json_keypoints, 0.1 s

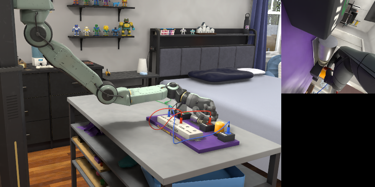R 614 -571 68, -51 -80 -31, 85 -52 -6, 0, tips 20 44 128, 25 66 131, 8 54 76, -14 52 67. Base. Camera -614 -1278 536, 70 67 -24, 69 -72 2
{"arm": {"points": [675.9, -475.1, 104.9, 605.9, -566.1, 68.5, 623.0, -576.5, 67.3], "thumb": [20.0, 43.7, 128.1], "index": [24.5, 66.5, 131.3], "middle": [8.2, 53.9, 75.8], "ring": [-13.6, 51.8, 67.5]}, "base": [0.0, 0.0, 0.000]}

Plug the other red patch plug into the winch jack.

{"arm": {"points": [672.9, -475.3, 92.2, 602.3, -565.8, 55.8, 619.3, -576.2, 54.3], "thumb": [26.3, 64.1, 116.6], "index": [28.9, 45.5, 116.7], "middle": [8.2, 53.6, 76.0], "ring": [-13.6, 51.7, 67.6]}}
